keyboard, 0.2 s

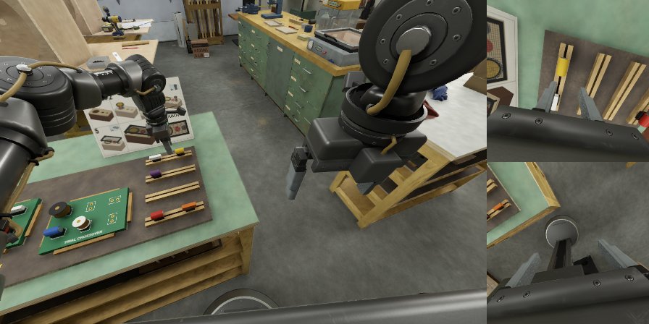R 136 242 160, 0 100 0, 100 0 8, 110. L -290 487 512, 0 100 0, 34 0 -94, 42. Base. Camera 585, 0 75 67, 100 0 0

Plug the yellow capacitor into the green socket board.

L> d14 f2 w16
